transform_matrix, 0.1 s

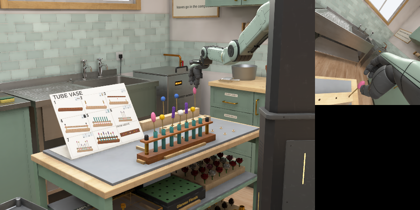R 884 262 212, 20 6 -98, 95 25 21, 35, tips 19 29 149, 31 83 150, 8 83 150, -13 48 80. Base. Camera -1382 484 592, 98 0 -22, 0 -100 -1
matrix: -0.252 0.947 0.201 0.884 0.968 0.246 0.057 0.262 0.004 0.209 -0.978 0.212; gripper: 0.035; thumb: 0.019 0.029 0.149; index: 0.031 0.083 0.150; middle: 0.008 0.083 0.150; ring: -0.013 0.048 0.080
base: 0.000 0.000 0.000

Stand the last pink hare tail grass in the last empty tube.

matrix: -0.253 0.946 0.202 0.885 0.967 0.247 0.056 0.263 0.004 0.210 -0.978 0.209; gripper: 0.034; thumb: 0.019 0.031 0.149; index: 0.031 0.082 0.150; middle: 0.008 0.082 0.150
